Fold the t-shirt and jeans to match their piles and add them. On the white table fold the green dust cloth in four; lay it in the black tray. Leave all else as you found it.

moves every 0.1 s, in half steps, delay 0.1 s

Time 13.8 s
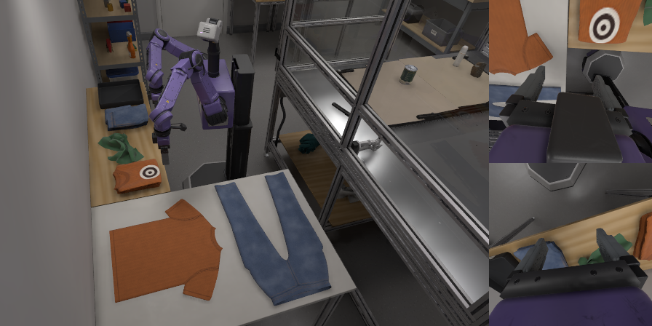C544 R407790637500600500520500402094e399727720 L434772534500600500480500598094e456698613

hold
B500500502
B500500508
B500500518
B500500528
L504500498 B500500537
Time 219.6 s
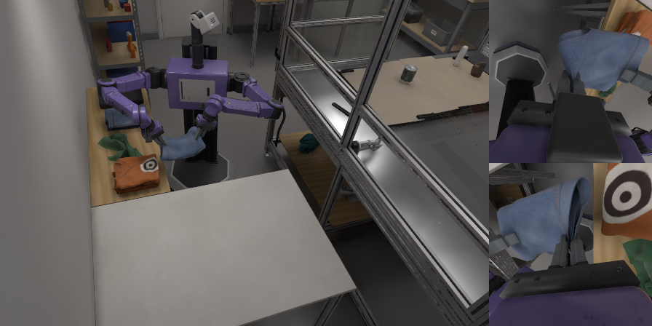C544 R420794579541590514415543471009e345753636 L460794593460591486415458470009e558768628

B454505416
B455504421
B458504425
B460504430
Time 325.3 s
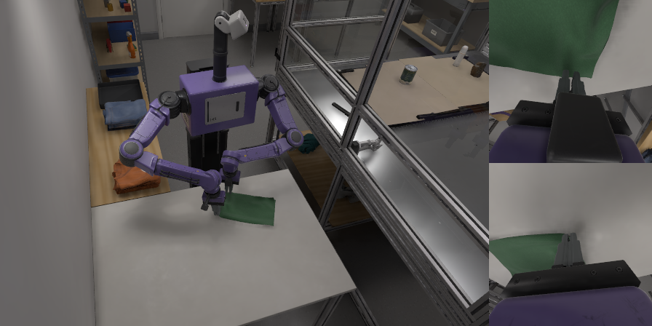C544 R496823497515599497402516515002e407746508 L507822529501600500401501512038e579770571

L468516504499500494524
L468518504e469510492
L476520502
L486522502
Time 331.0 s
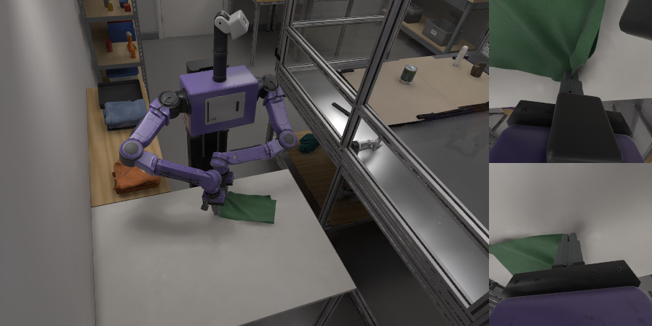C544 R495823497515599497402516515002e407746508 L503825529514599498402514512002e572768566

L508482499
hold
hold
L500500500
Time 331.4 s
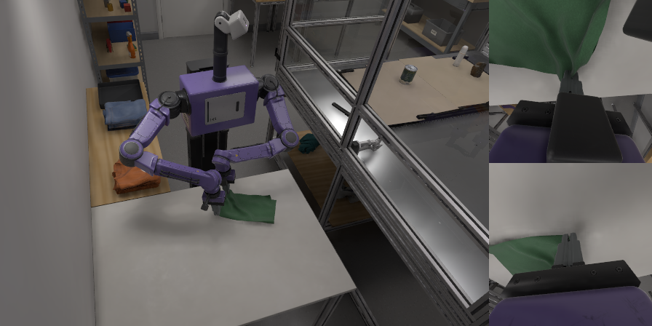C544 R495823497515599497402516515002e407746508 L505822529514599498402514511002e573767566

hold
L500502500
L497506500500500503500
L494512501500500507500
L492518501502500511500
L490522503502500514500
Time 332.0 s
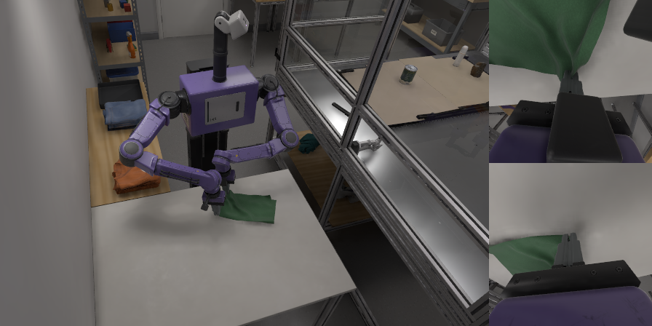C544 R495823497515599497402516515002e407746508 L505823529513599498401513512002e573767566

L490522503502500514500
L490520503502500511516
L489512502500500507500e496518512
L485506504499500504523
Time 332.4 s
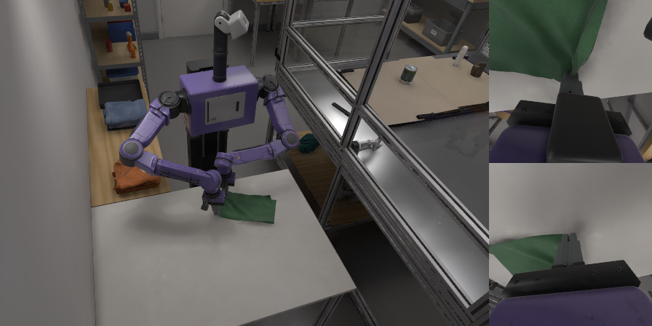C544 R495823497515599497402516515002e407746508 L503826529505600500401505512013e574771569

L480500503
L476498502500500500518
L473496503
L473496503500500500514
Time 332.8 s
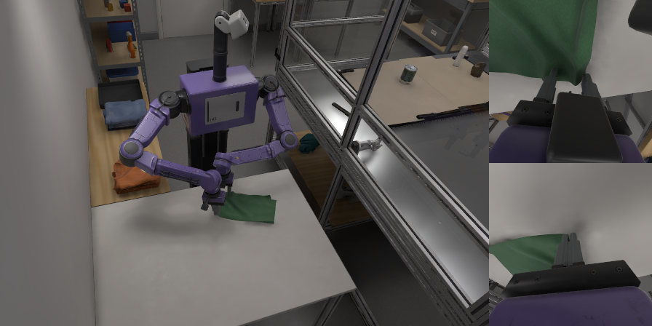C544 R495823497515599497402516515002e407746508 L500827530503600499401503512054e572772569

L475494504
L480488503500500500491
L495466506e501488491
L514446508500500500492e520478492
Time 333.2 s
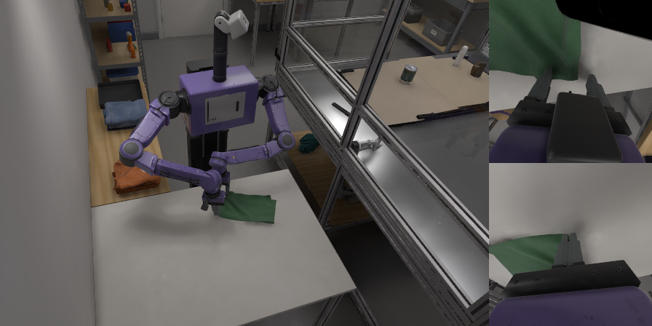C544 R495823497515599497402516515002e407746508 L496826530503600500401503512059e569771567

L536448511e542478503
L555464513500498503492e557484517
L575480512e569492530
L591488511500498503492e578496542
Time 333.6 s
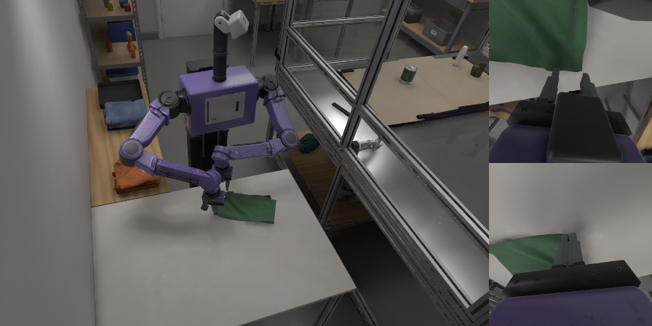C544 R495823497516599497402516515002e407746508 L500818532503600499401503512043e575768567

L602492509500498503500e581496551
L606496507502498504492e581494559
L604498506e574492561
L601500504502500501491e567492561
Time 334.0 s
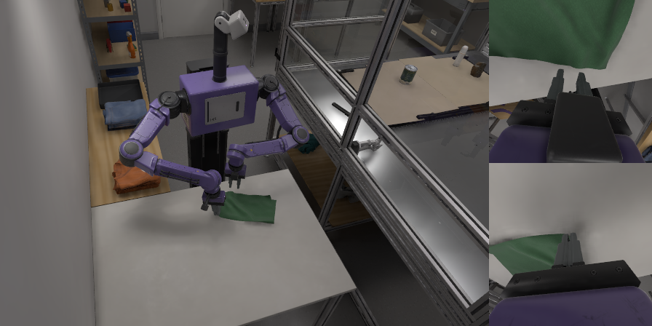C544 R495823497516599497402516515002e407746508 L518816534500600500401500510027e591767579

L596502503e559492558
L593504501500500500492e552492558
L593506498e546492556
L592508495500500500490e540492554
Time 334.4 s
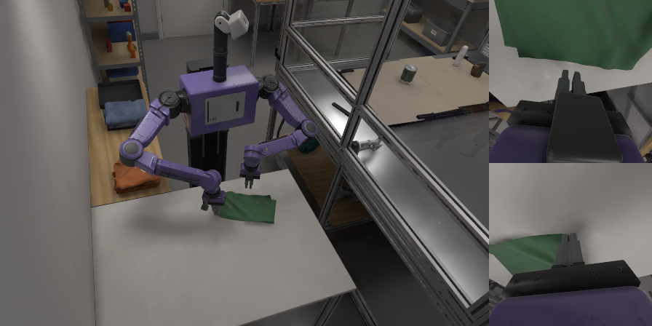C544 R495823497515599497402516515002e407746508 L535817534499600500401500510010e601766589

L594510494e535490550
L587512492e529492546
L562508493
L532506496
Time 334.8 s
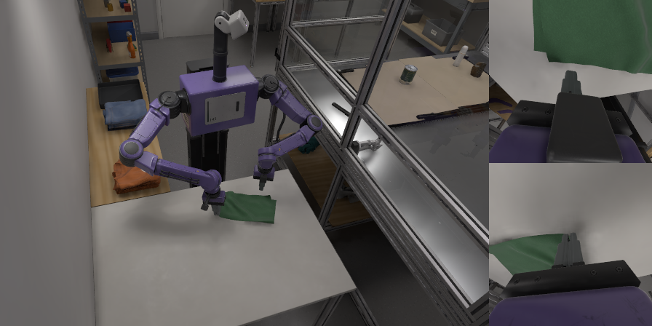C544 R496823497516599497402516515002e407746508 L548818533499600500401499510000e605765595

L510502500
hold
hold
L508516496
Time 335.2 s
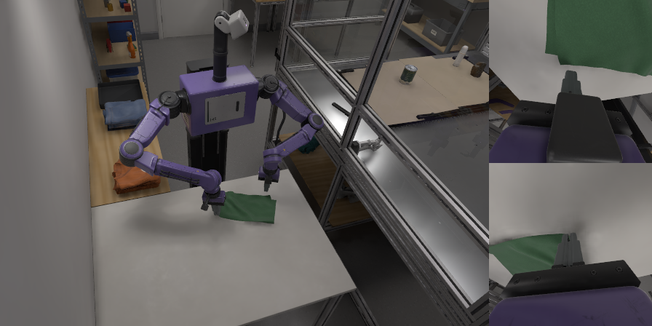C544 R495823497515599497402516515002e407746508 L552819533499600500401499510000e607764597

L516532492
L517542493
L514540495e494516508
L508534499e494516508
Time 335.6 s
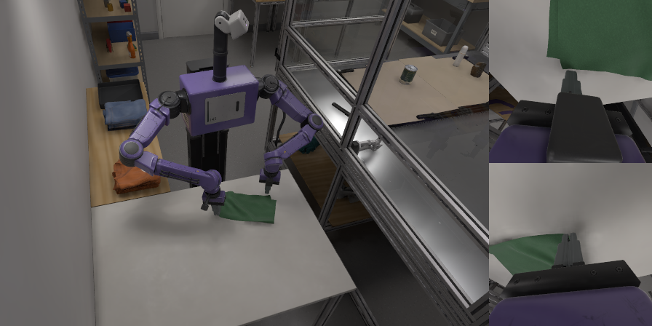C544 R496823497515599497402516515002e407746508 L555824532500600500401500510000e606766598

L503528502e494516508
L503522502
L500518503
hold
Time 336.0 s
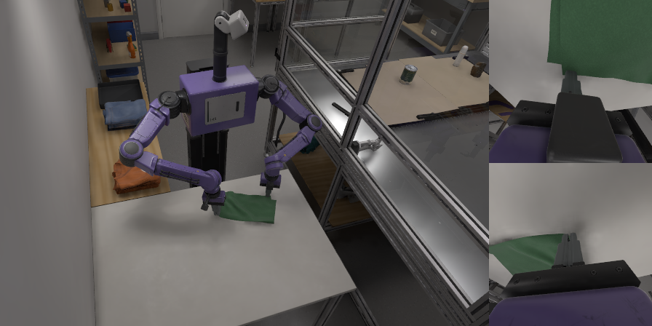C544 R495823497515599497402516515002e407746508 L556828532500600500401500510000e605768600

L500506500
hold
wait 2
L504504501
L508504499
